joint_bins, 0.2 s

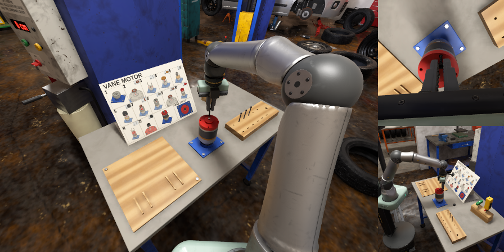R joints 17 30 36 86 -18 71 13, 579 85 188, -1 1 -100, 16 -99 -1, 7. Torso joints 489. Base. Head 2 45. Camera 14 153 645, 70 3 -71, 4 -100 0

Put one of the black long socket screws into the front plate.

127 131 126 134 126 119 130 0 128 128 128 128 128 128
